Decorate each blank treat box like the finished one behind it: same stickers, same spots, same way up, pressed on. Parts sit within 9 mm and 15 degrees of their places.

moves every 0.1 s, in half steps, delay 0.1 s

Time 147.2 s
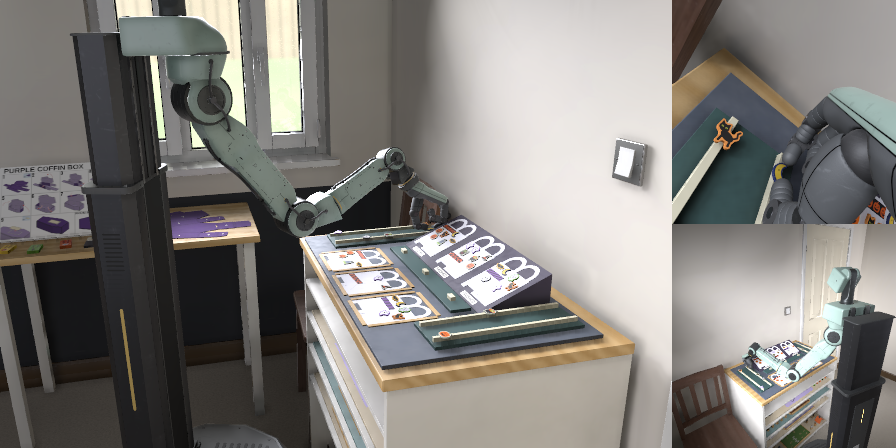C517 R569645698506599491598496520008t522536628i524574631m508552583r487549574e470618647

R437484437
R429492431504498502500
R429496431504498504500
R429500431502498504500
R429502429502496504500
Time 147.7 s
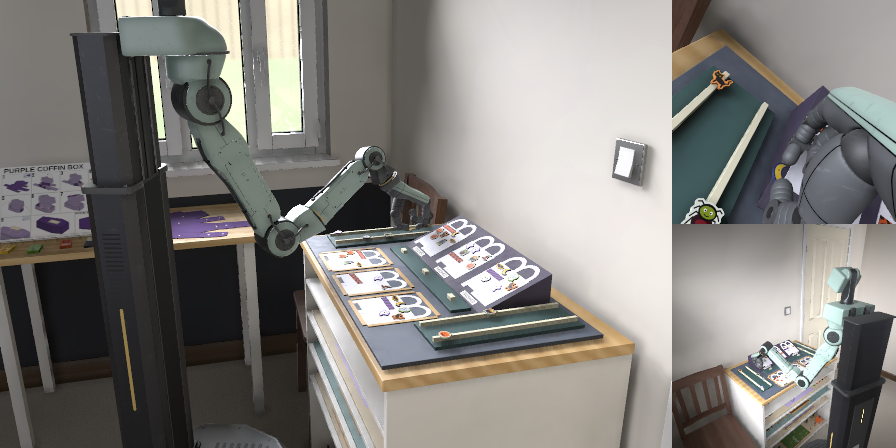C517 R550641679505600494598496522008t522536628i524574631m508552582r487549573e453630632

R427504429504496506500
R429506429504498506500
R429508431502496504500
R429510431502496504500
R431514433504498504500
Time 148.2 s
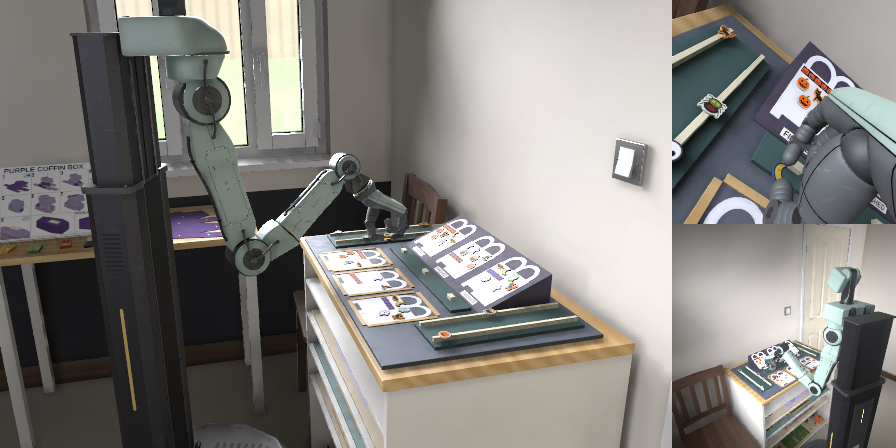C517 R530642660503600498597498525008t522536628i524574631m508552582r487549573e434636619

R435518437502498504500
R452520452
R472522472500500502500
R488514488
hold
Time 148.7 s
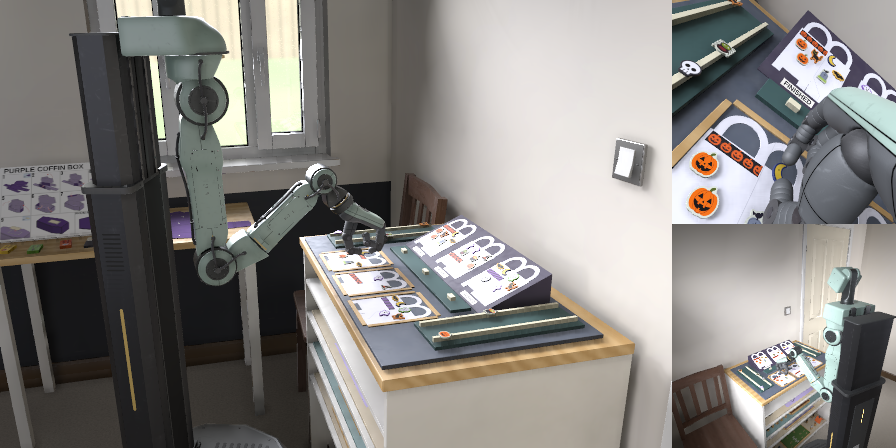C517 R517647647501600500596499526008t522536628i524574631m508552582r487549573e420637613

R502500500
hold
R500502500
R502510500500504500500
R504518500500510500500
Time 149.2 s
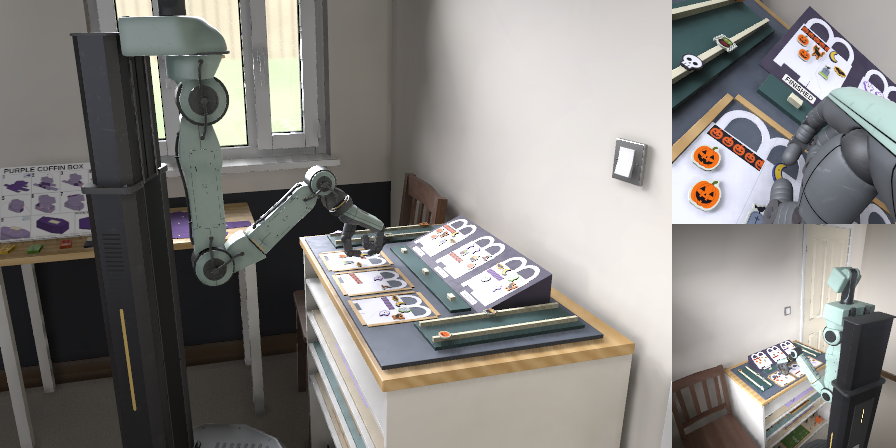C517 R516648647500600500597500526008t522536628i524574631m508552582r487549573e419637613

R502516500
R500512500i500498499
Ri500499500
R500502500t500499500i500501500
R500498500
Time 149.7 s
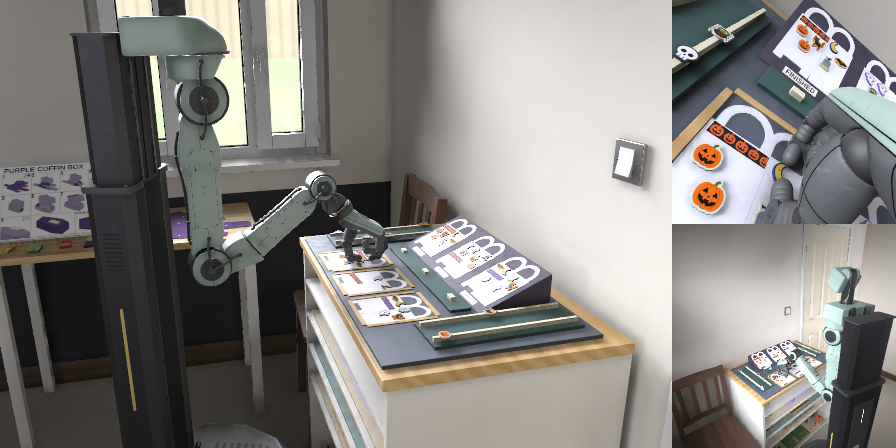C517 R517651647500600500598500522008t522536628i524574631m508552582r487549573e418637612

R498492500t500501500i500499499m499500507r500499507
R498492502t501503500i501497499m500500505r500499504
R496496502m500500502r500500501
R496498504t500502500i500498500m500501503r500500502
R496498504t500503501i500496501m500500503
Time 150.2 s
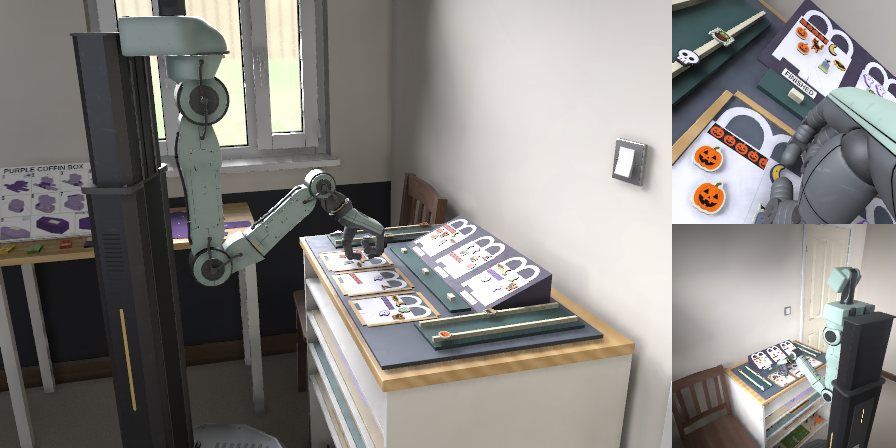C517 R516650647500600500598500522005t523538628i524572630m508552587r487548577e418637612

Ri500496501
R498500500t500504500i501495500
Rt500504500i501495500
R500504500t500504500i501495500
R500510500t500504500i500496500
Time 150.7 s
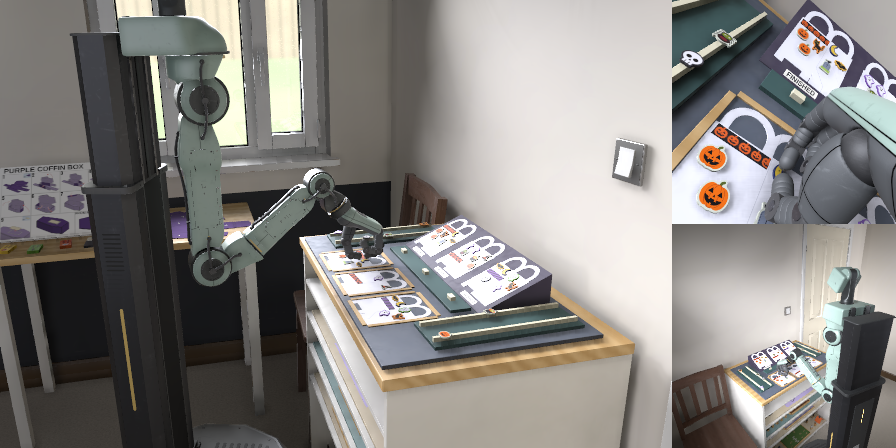C517 R516650648500600500598500522000t523543629i525565631m508552590r487548580e417637612

R500514500t500504500
R500510500t500505500
Rt500504500
Rt500500499
Rt500501499i500498499m500500497r500501498
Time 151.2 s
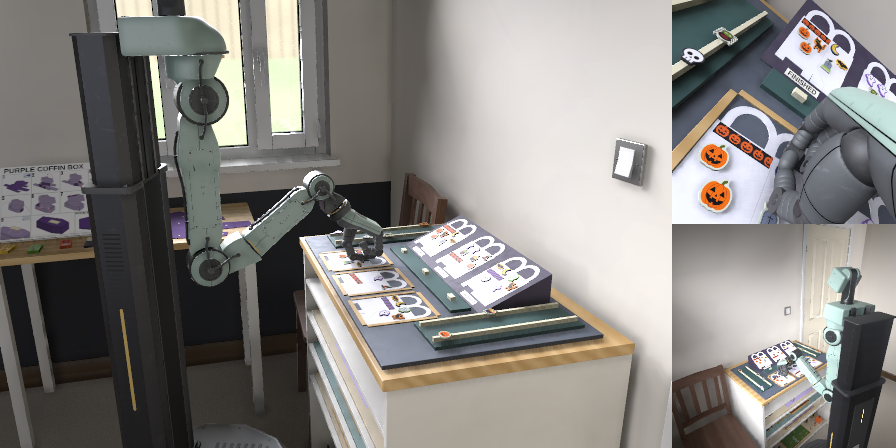C517 R516651648501600500598499522000t522548629i525563630m508552590r487548580e417637612

Rm500500496r500500497
Rr500500496
R498498498i500498500m500500496r500500496
R500486502
R512476524t500498500i499503500m500500499r499500500
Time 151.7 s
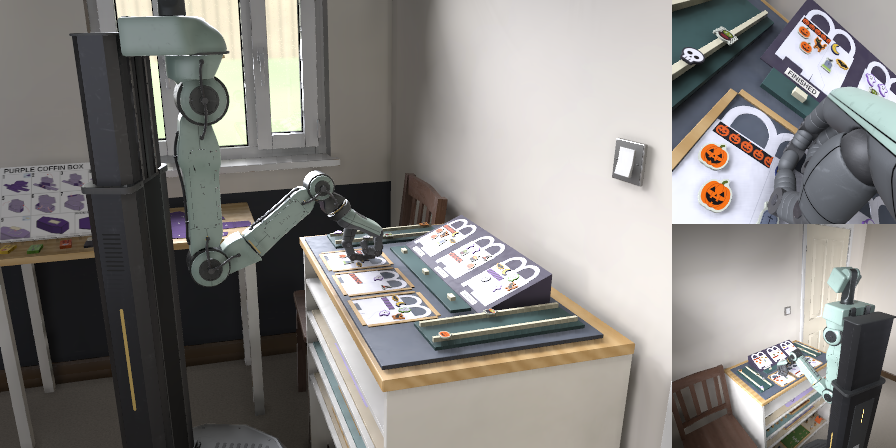C517 R516651648500600500598500522000t522547629i525562630m508552584r487549575e418637612

R524472550t500491500i498511500m500500503r500500504
R535474574500498500500t500487502i498516500r500500505
R543480590500496498500t500489500i498514500r500500504
R545484596502496498500m499500503
R545484596502496498500
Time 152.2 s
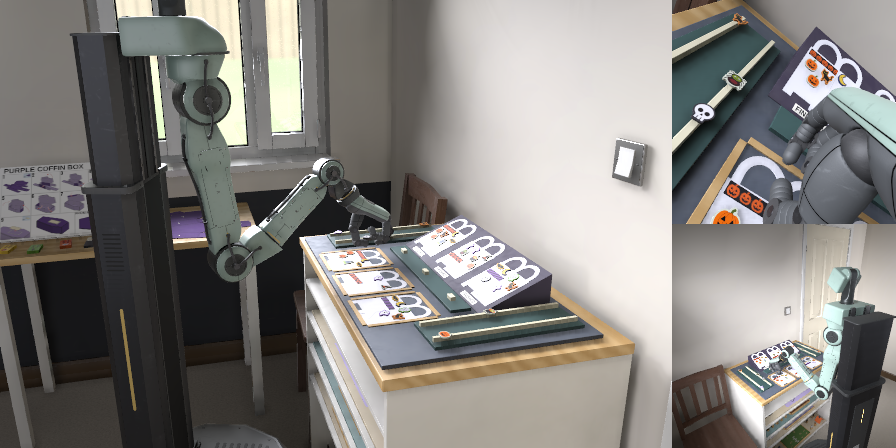C517 R524644666501600500597499524012t522534629i523579630m508552587r487549579e435636622

R545488594t500499500
R543494592502498498500
R535502572
R522508546502498498500
R510506520
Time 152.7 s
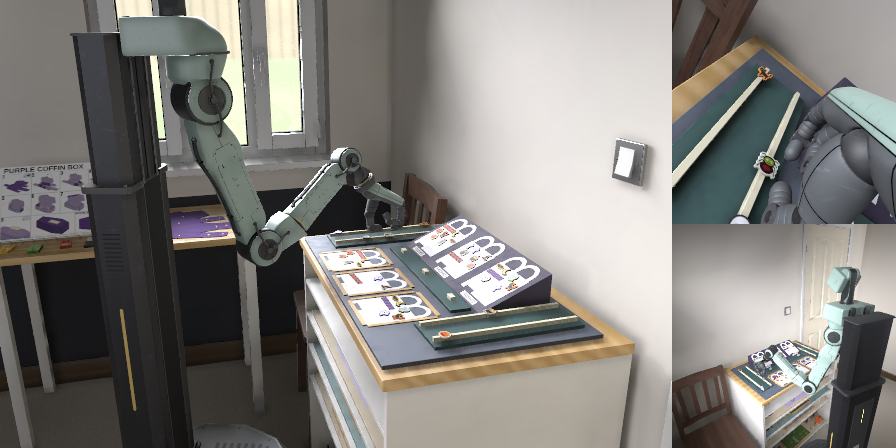C517 R535642688502600500597498526014t522533629i523580630m507552589r486549580e447632633

hold
hold
hold
R500512498500500498500
R498522498
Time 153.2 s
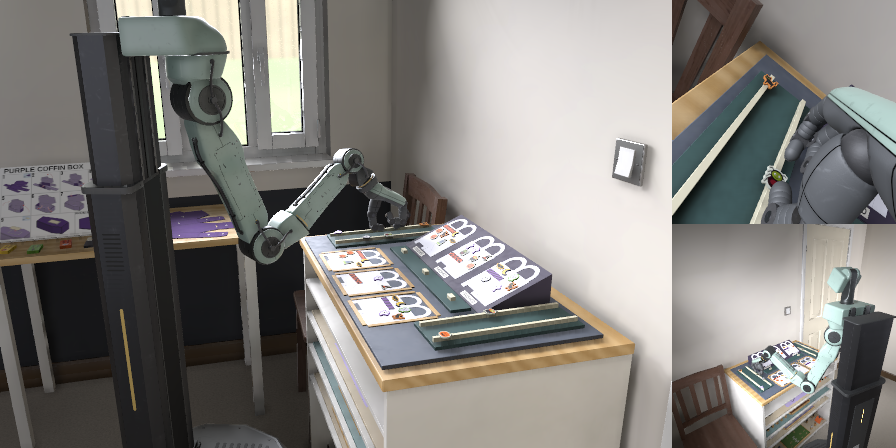C517 R536643691503600501596497526014t522533629i523580630m507552589r486549580e447632633

R498520498
R500512498t500502500i500499500
R500508500t500505500i500495500
R500506500
Ri500495500
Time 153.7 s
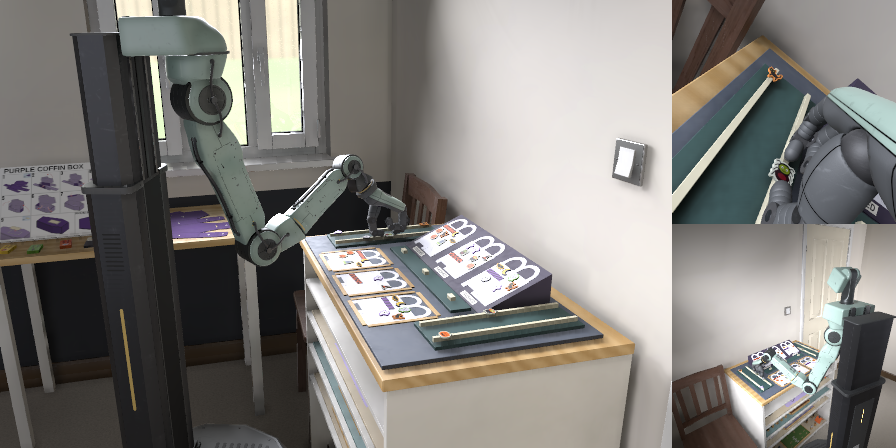C517 R536647690503600501596497526010t522536629i523578630m507552589r486549580e446632632

Ri500495500
R500502500500502500500i500499500
Rt500498499i500499499
R500502500500500500500i500498499m500500497r500500497
R500500500t501500499i501497499m501500496r500500496
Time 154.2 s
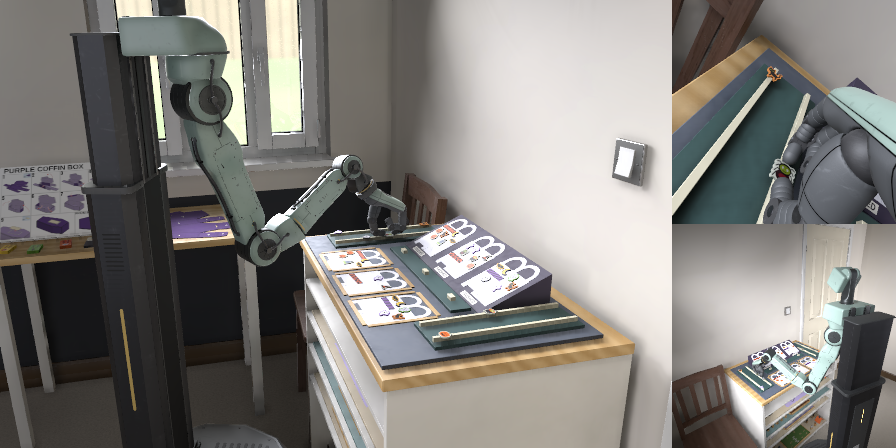C517 R536648690503600501597497525008t522537628i524575630m507552589r486549580e446632632

R500496500
R498492496t500501500m500500497r500501497
R492486478m500500497
R488482454t500502500r500501498
R481484430
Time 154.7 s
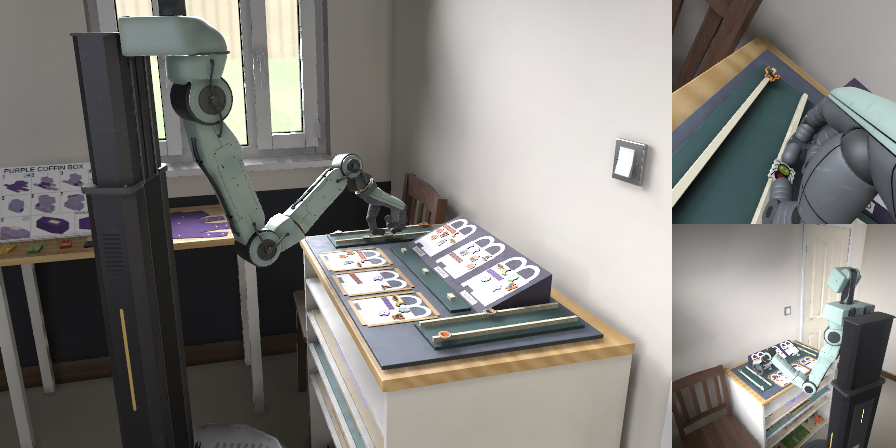C517 R535646688503600501597496526008t523537628i524574630m508552584r486549574e445632631

R475490414i500498499
R473496408500500502500
R473500406
R475502406498500502500
R475502408
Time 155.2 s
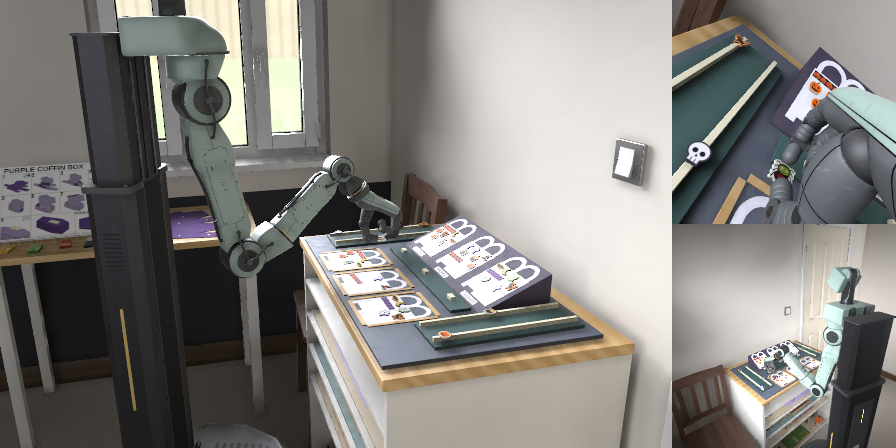C517 R529644665503600502597497526008t523537629i524574630m508552583r486550573e435636620

R473502408498502502500
R473504406
R475506406498500502500
R475506408498500504500
R475508410
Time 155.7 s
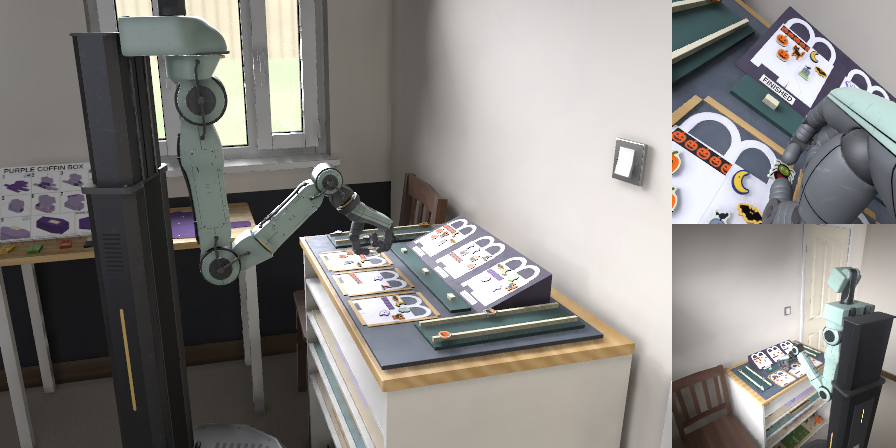C517 R521645636502600501597498525008t523537629i524574630m508552583r486550573e421637613

R477512414
R481514434
R488514460
R496510482
hold
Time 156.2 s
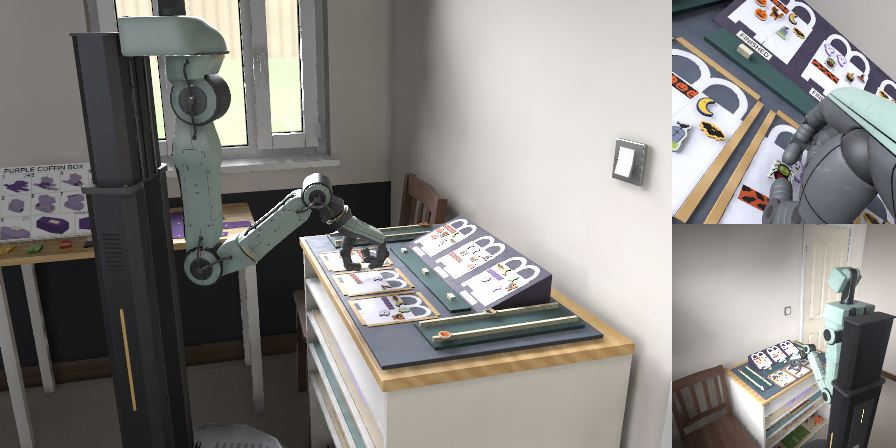C517 R516648618501600501597499525008t523537629i524574630m508552583r486550573e415637614

R500500500
hold
R500500500
R502508500500498500500
R504514498
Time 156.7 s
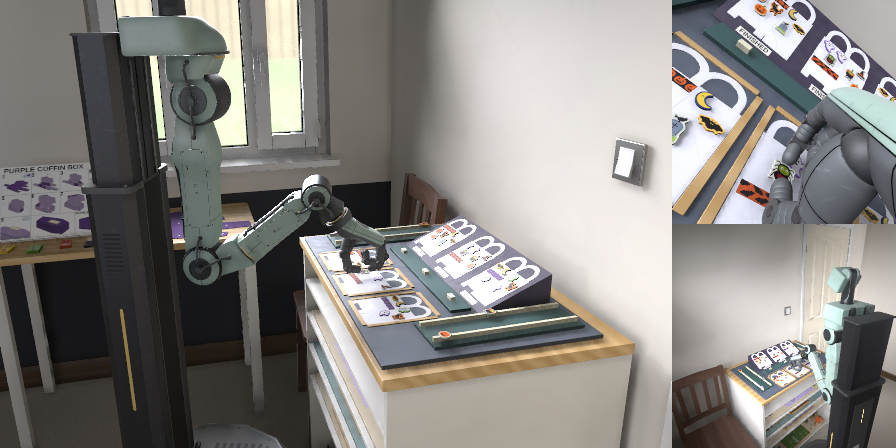C517 R516648618501600500597499525008t523537629i524574630m508552582r486550573e415637614

R502514498
R500510500i500499500
R500506500t500501500
Rt500499500i500501500
R500498500
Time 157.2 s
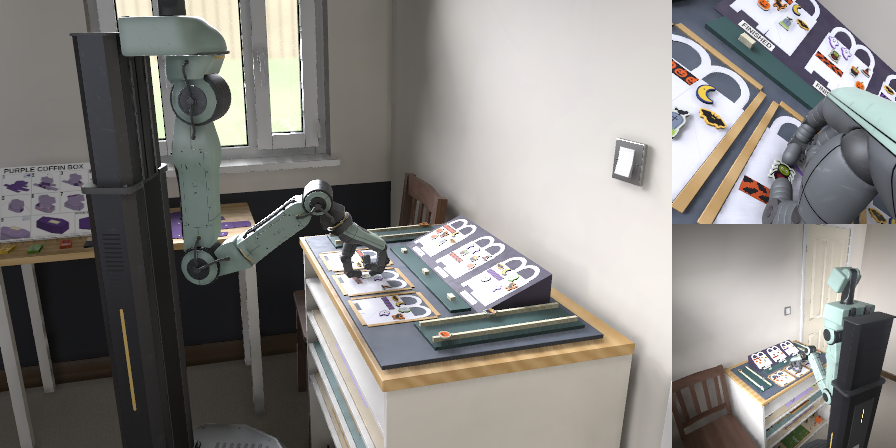C517 R516651618501600500597499526008t523537629i524574631m508552583r486550573e414637614

R500494500t500501500i500499500m500500507r500499506
R500492500t500503499i500497499m500500505r500499504
Rt500501500i500499500m500501506r500499505
R500498498t499504500i500497500
Ri501496501
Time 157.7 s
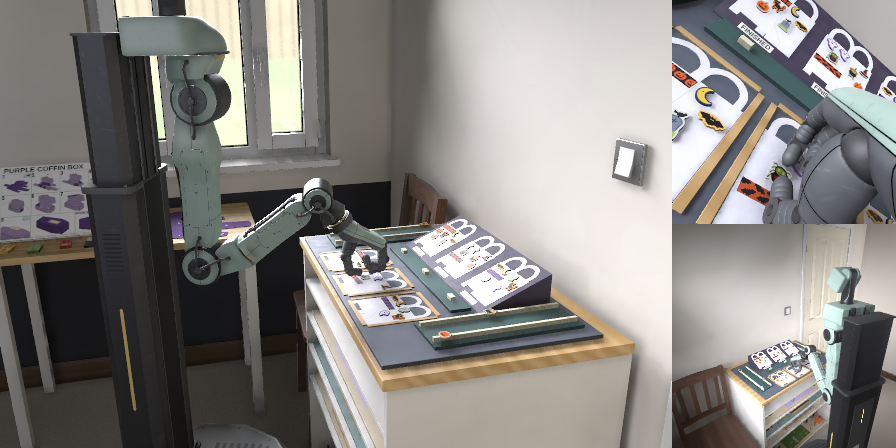C517 R516650618501600500597499526006t523538628i524573630m508552589r486548579e415637614

Rt500504500
Rt500503500i500495500
Rt500503500i500495500
R498502500t500503500i500495500
R498510500t500504500i500496500
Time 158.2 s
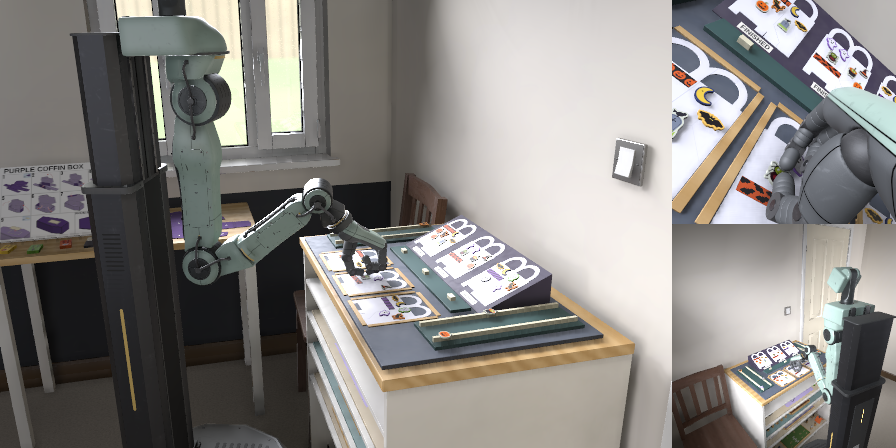C517 R516650618501600500597499526000t522544629i525565631m508553590r486548580e414637614

R500516500t500504500i500497500
Rt500504500
R498508500t500504500
Rt500500499
Rt501501499i501498500m500500497r500500498
R500506500m500499496r500500496
R498496500
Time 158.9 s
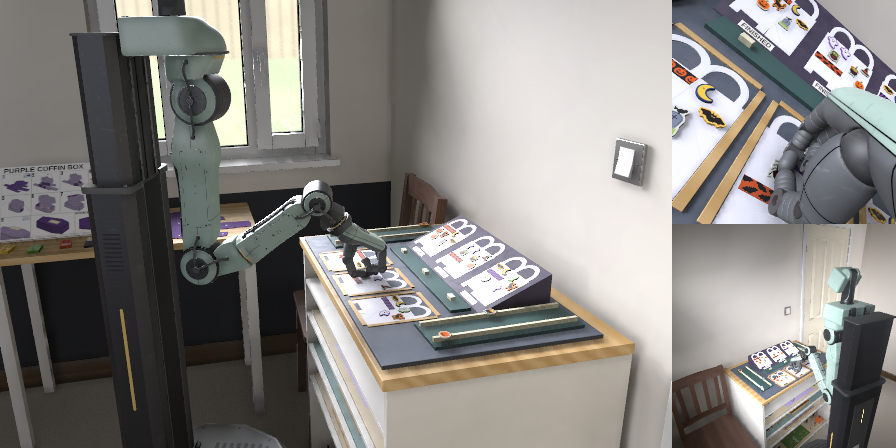C517 R516651618501600501597499526000t522547628i525562630m508553589r486548579e414637614

R500486504i500499500m500500497r500500497
R512480526t500498500i499503500m500500499r501500500
R526480550t500491501i498512500m500500502r500500503
R539482574t500487502i498517500m500500504r500500504
R547486590t500488502i498514500
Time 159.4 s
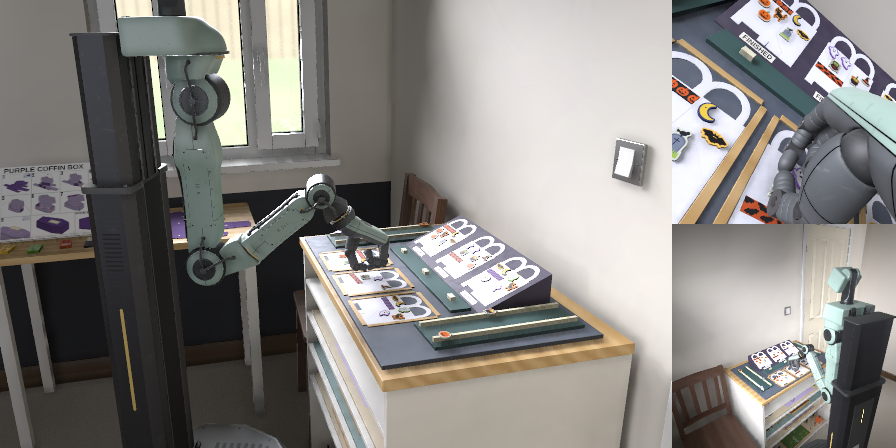C517 R520647625500600500597499526000t522541629i525569631m508552587r487548577e421637613

R551488596t500493501m500500502
R551490598t500498499r500500501
R549492596
R549492596502500498500
R549492596t500500499
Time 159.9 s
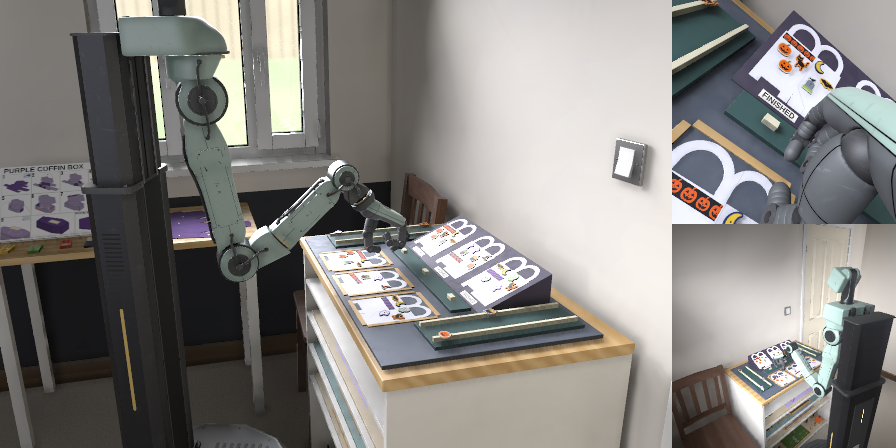C517 R534644652500600500597500526014t522533629i523580631m508552589r487548580e440635620

R549494596
R551494596502500496500
R551494596
R551494596
R549496594
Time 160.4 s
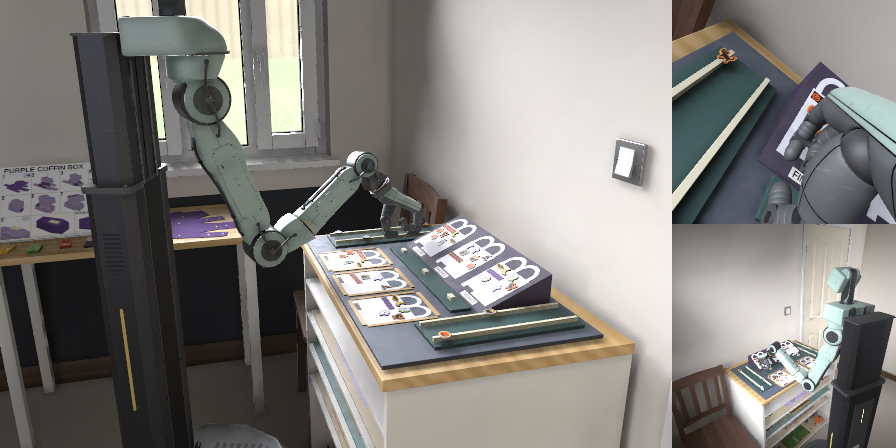C517 R547643679501600500597499526014t522533629i523580631m508552589r487548580e456629633

R551496596
R551496596
R551498594
R549502588502500496500
R537506570
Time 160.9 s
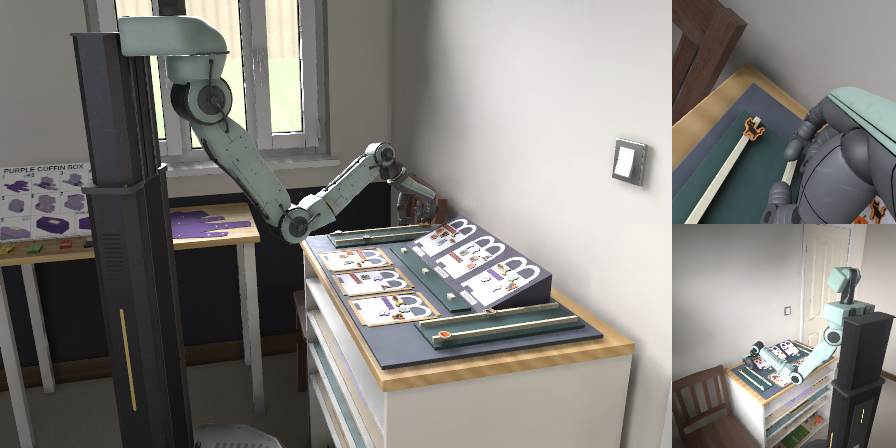C517 R561642706502600500597499526014t522533629i523580631m508552589r487548580e469617649

R524508546
R514506520
hold
hold
hold
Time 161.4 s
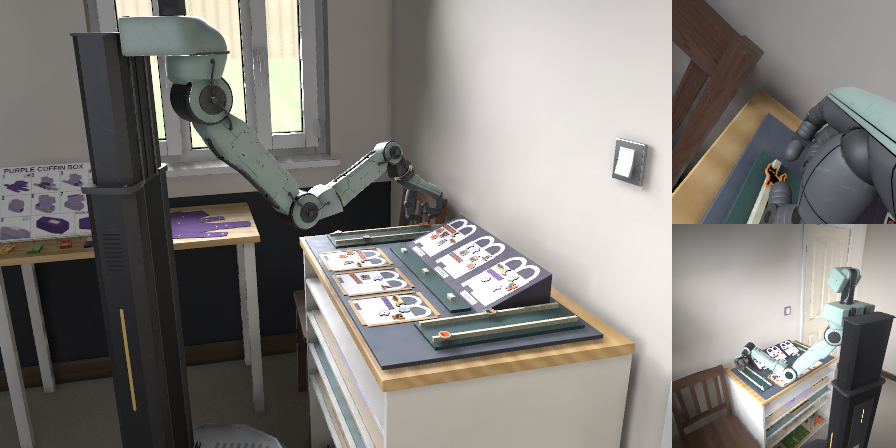C517 R566643715503600500597497526014t522533629i523580631m508552589r487548580e472614653

hold
hold
R500512500
R500522502
R500520502
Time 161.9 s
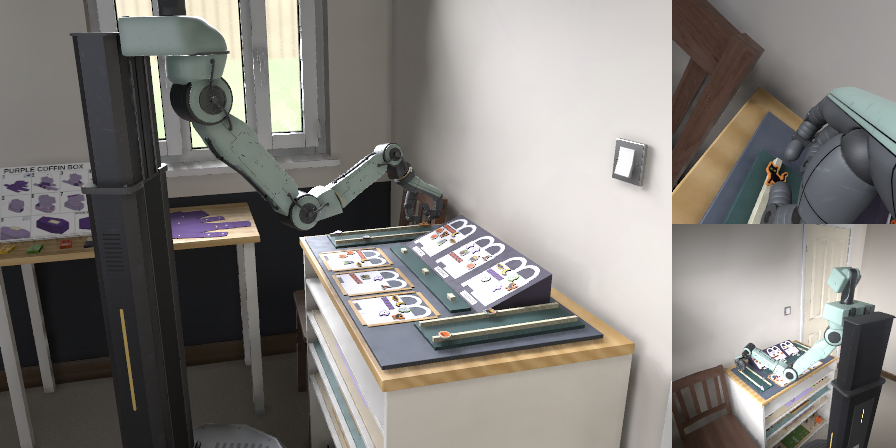C517 R566646715503600501597497526014t522533629i523580631m508552589r487548580e471615652

R500512500t500502500i500498500
R500508500t500505500i500495500
hold
Rt500501500i501495500
Rt500498500i500499500
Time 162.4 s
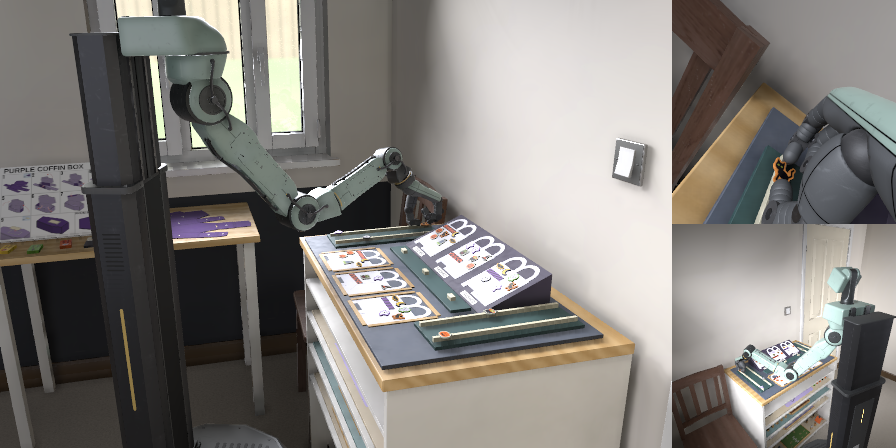C517 R566647715503600501597497526009t522536629i523576631m508552589r487548580e471615652

Rt500500499i500498499m500500499r500500498
Rm500500497r500500497
Rt500502499i500498499m500500496r500500496
R500500500m500500496r500500497
R500496500m500500497r500501497
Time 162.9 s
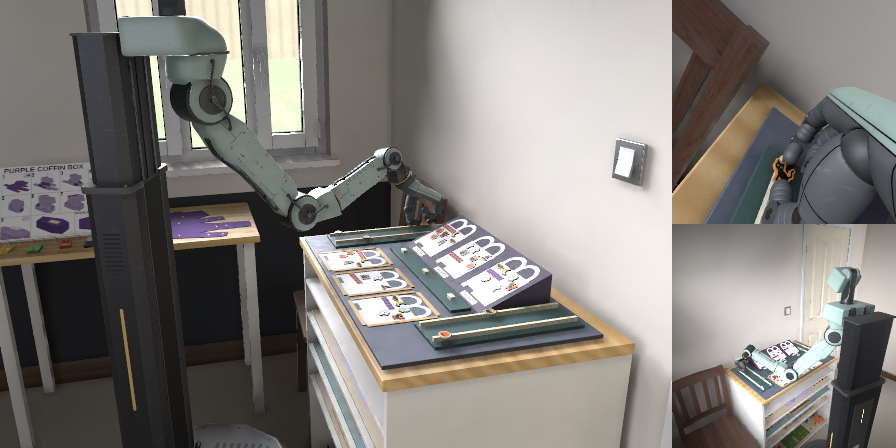C517 R566647715503600501597497526010t522535628i524575630m508552585r487548576e471615652

R498492496m500500497
R482486480
R462482460
R444484438
R433490425498500502500
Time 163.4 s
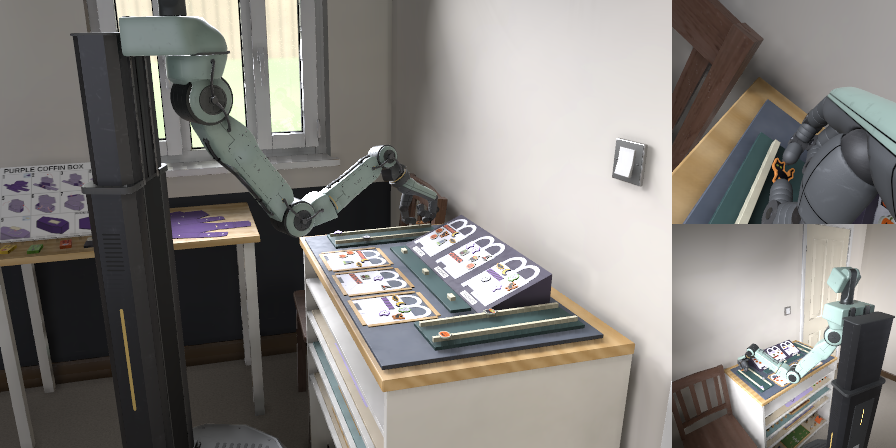C517 R558644707504600501597496526009t522536628i524575630m508552582r487549574e465621647

R429496421
R427498421
R427500421498500504500
R427502419
R427504419
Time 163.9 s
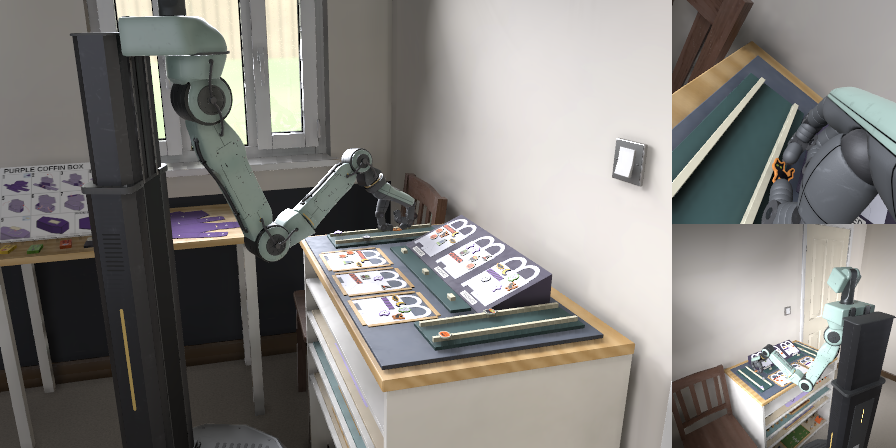C517 R538643685502600501597497526009t522536628i524575630m508552582r487549574e448632632

R427504421498500504500
R427504421
R427506421
R429510421498502504500
R431512425
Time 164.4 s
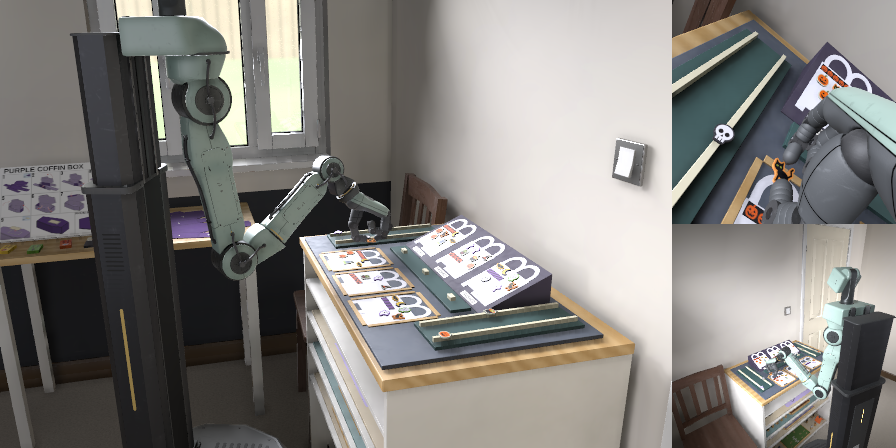C517 R518645663501600500597499525009t522536628i524575630m508552582r487549574e427637617

R446514440
R466514460
R484510482
hold
R500500500
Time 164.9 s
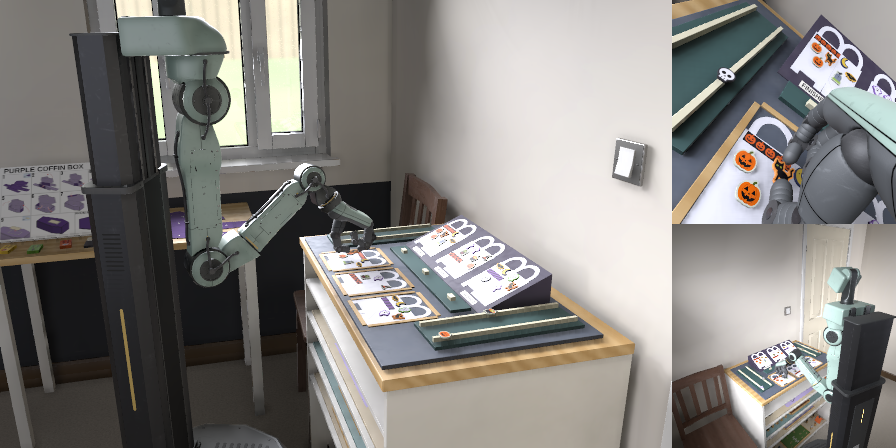C517 R509647654500600500597500525009t522536628i524575630m508552582r487549574e416637611

hold
R500502500
R500510500500504500500
R500520498500508500500
R500518498500506500500
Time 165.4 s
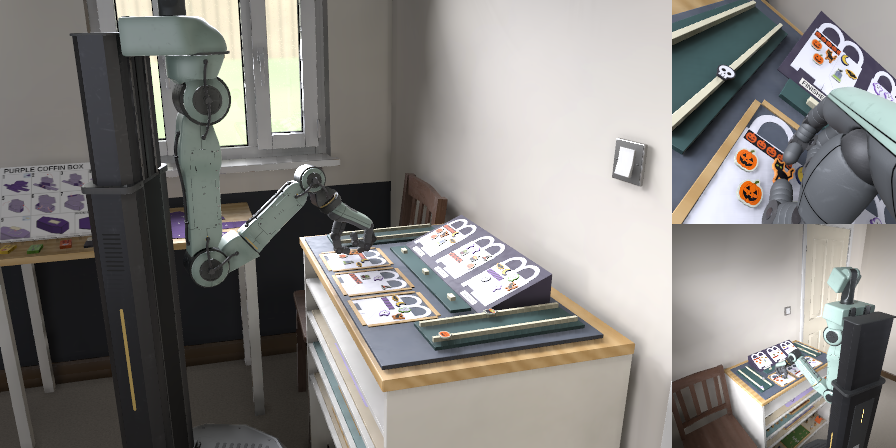C517 R509650654500600500598500522009t522536628i524575630m508552582r487549574e415637610

R500510500t500501500r500500499
R500506500i500499500r500500499
Rt500499500i500501500r500500501
R500498500r500500501
R500492500t500501500i500499500m499500507r500499506
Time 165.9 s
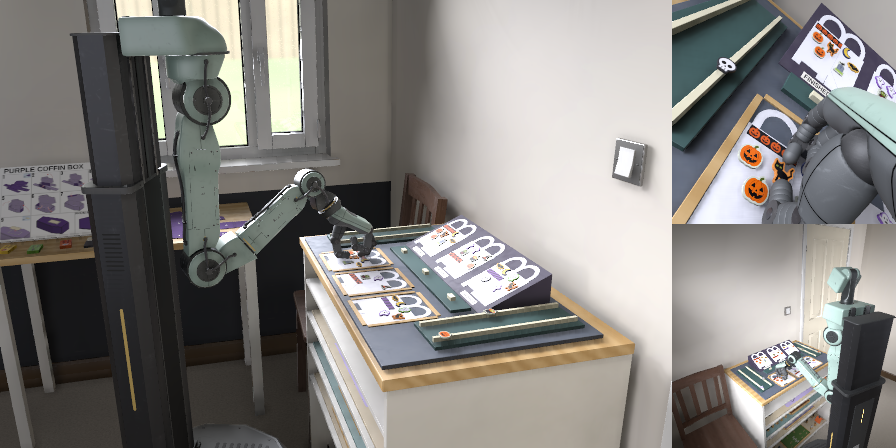C517 R509651654500600500598500521010t522535629i524575630m508552582r487549574e414637610

R500492500t500503499i500497499m500500505r500499503
R498496498t500501500i500499500m500501506r500499504
Rt500503500i500497500r500500502
R498498500t500504501i500496501
hold
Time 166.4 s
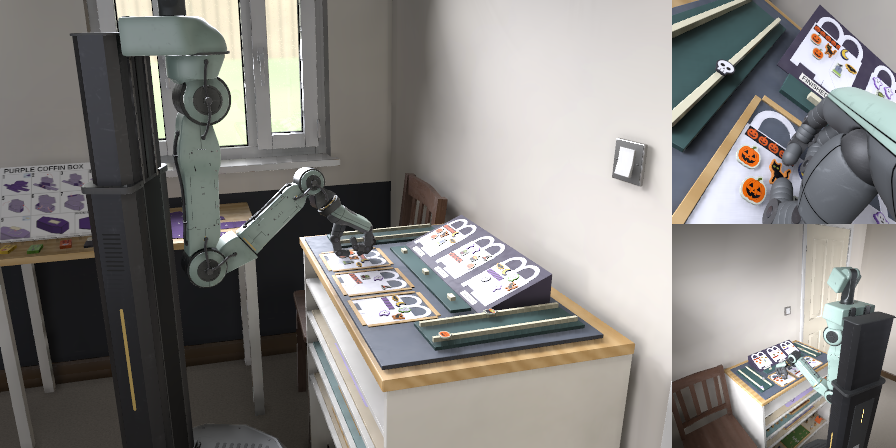C517 R509650653500600500598500521006t522537628i524573630m508553589r487548579e414637610

R500500500t500503500i501495500
Rt500503500i501495500
R500504500t500503500i501495500
R500510500t500504500i500495500
R498514500t500504500i500496500
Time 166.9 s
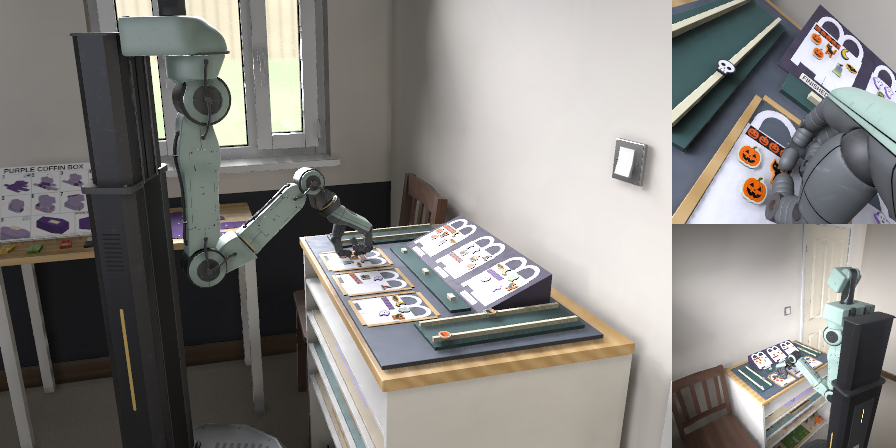C517 R509651654500600500598500521000t522543629i525565631m508553590r487548580e414637610

R498510500t500505500
Rt500504500
Rt500504500
Rt500501499i500499500
Rt500501498i500498499m500499497r500500497
R500498500m500499496r500500496
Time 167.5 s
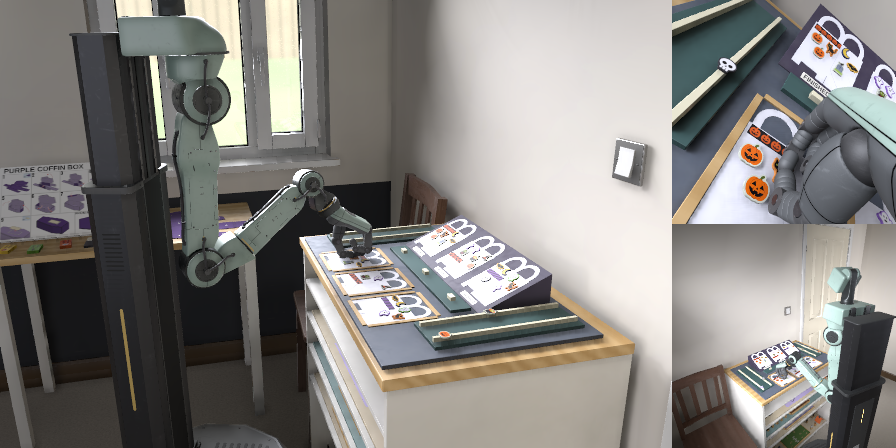C517 R509651654500600500598500521000t522547628i525562630m508553589r487548579e413637610

R498486504m500500497r500500497
R494476524500506500500t501499500i500503500r500500499
R488472548500510500500t500492502i498511501m500500502r500500502
R485478564500516498500t500488501i498515500m500500503r500500504
R483484570500522498500t500489501i498513500
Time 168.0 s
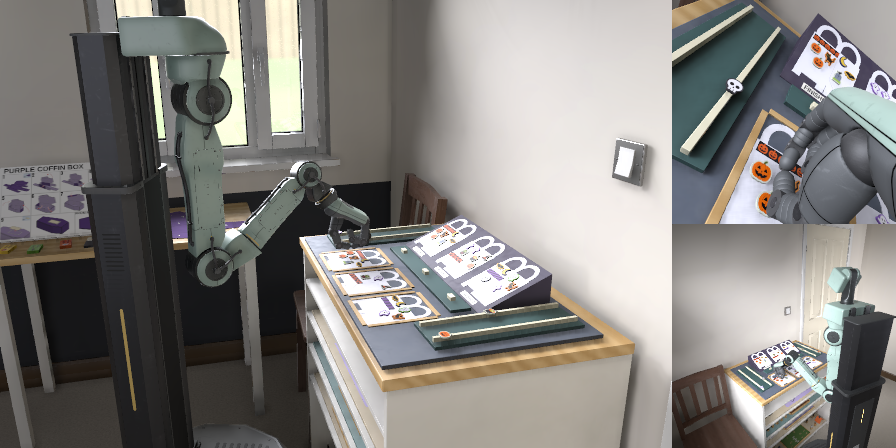C517 R506646663501600500599499513003t522540629i524572630m508552588r487548578e419637612

R481486574500524500500t500494500i499507500
R481486580500526500500
R481488586500530498500
R477492592500532498500t500500499
R477494596500530498500
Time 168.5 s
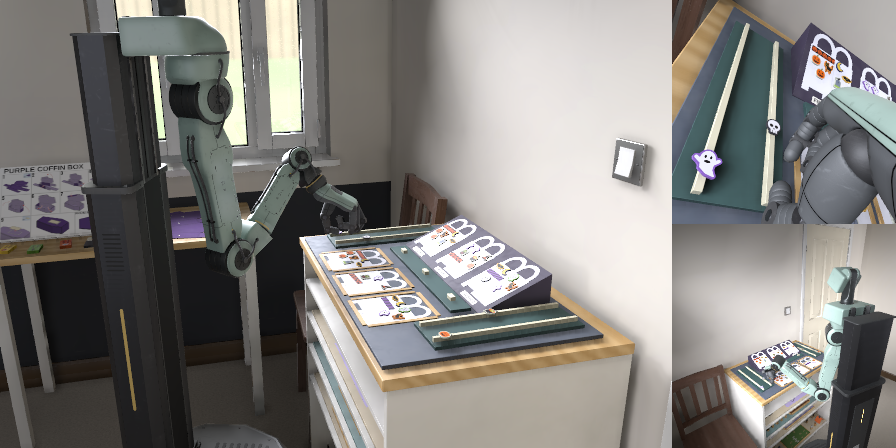C517 R501642686503600499599497485013t522534629i523579630m508553589r487548580e430636628

R481500576502520500500
R488508550502510500500
R494506524
R498502506
hold
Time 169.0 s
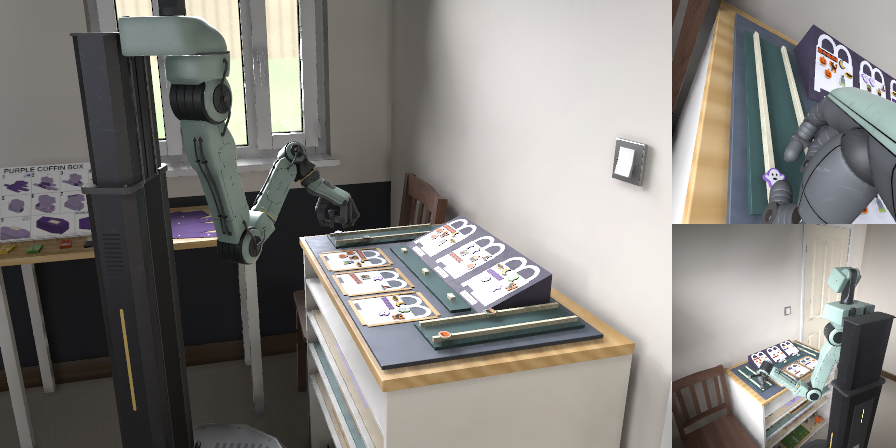C517 R498643699504600499597496475012t522534628i523579630m508553589r487548580e433633637

hold
R500512498
R500522496
R502520498
R502512500t500501500i500498500
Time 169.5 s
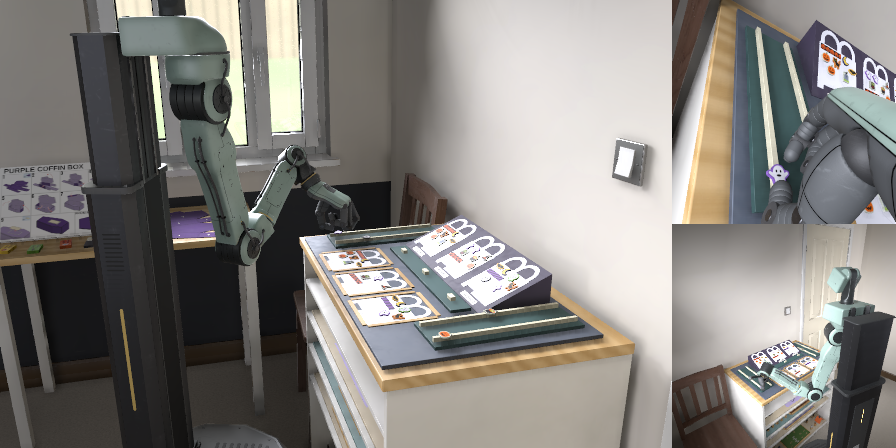C517 R498646698504600499597496475012t522534628i523579630m508553589r487548580e432634636

R500508500t500505500i500495500
hold
Ri500495500
Rt500497500i500495500
R500502500t500497500i500499500
Rt500500499i500499499m500500499r500500498
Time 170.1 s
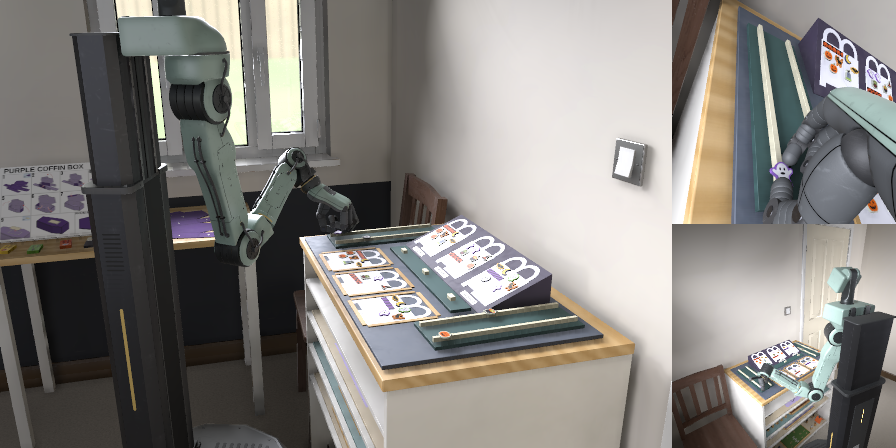C517 R498647698504600499597496475007t522536629i524573631m508553589r487548580e432634635

R498500500m500500496r500500496
Ri500499500
R500496500t500501500i500498500m500500496r500500496
R502492496m500500497r500501497
R508484476t500502500
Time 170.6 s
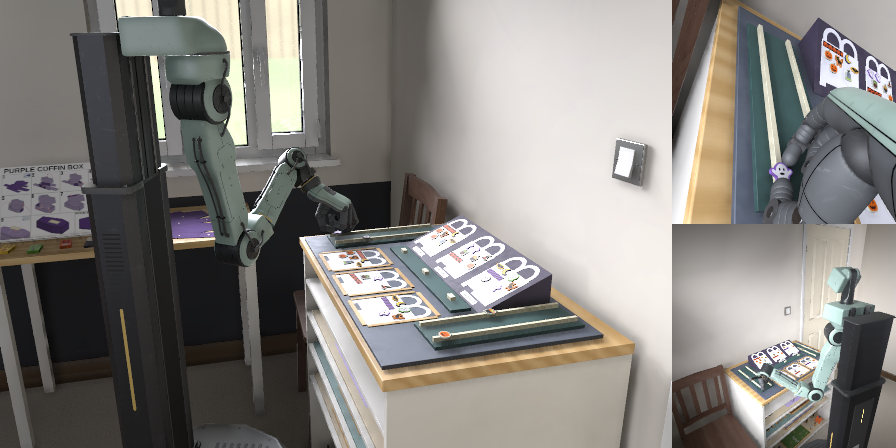C517 R498647698504600499597496476007t522537628i524573631m508553585r487549576e432634635

R516480454500500502500i500498499
R523484430
R529492410t500503499i500497499m500500499
R531496404
R531498404
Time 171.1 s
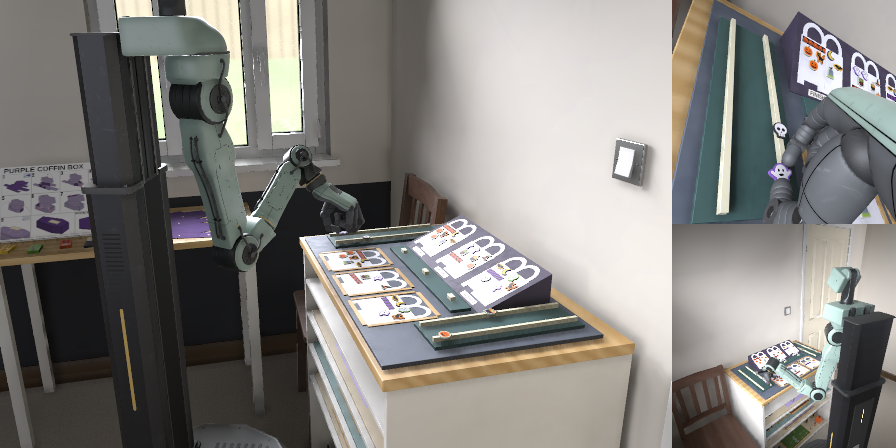C517 R504643680502600500597498476007t522537629i524572631m508553582r487550574e430636625

R533500404498500502500
R533502404
R531502406
R531504406500502500500
R531506404
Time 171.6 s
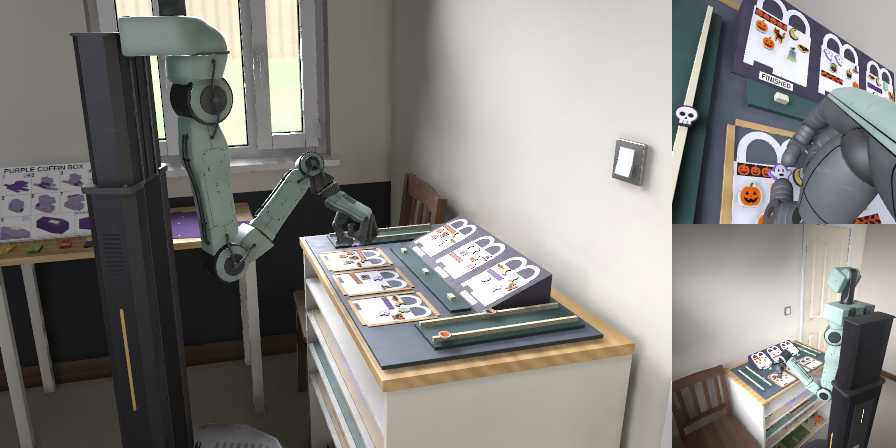C517 R513644653501600500597499476007t522537629i524572631m508553582r487550574e424637616

R531506404
R531508406498500500500
R531510412
R523512434
R516514458
